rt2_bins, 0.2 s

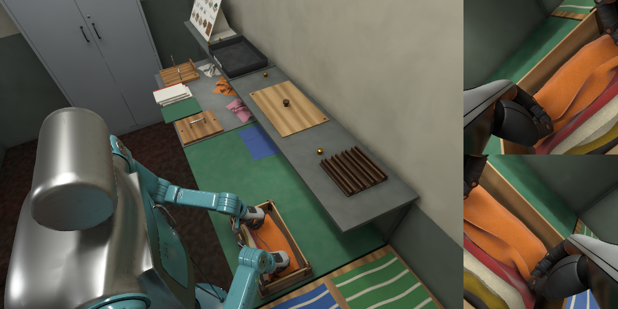R 409 -71 57, -12 -1 -99, 99 2 -12, 0, tips 18 43 123, 21 58 126, 4 54 124. L 406 110 57, -12 -1 -99, -99 -2 12, 0, tips 20 -45 122, 21 -59 126, 5 -55 126. Base. Camera 249 -393 1064, 16 66 -73, 93 -35 -12

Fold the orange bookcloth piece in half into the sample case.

0 126 128 127 128 133 128 255 128 128 128 128 128 128 128 128 128 126 128 127 129 132 128 255 128 128 128 128 128 128 128 128 128 128 128 128
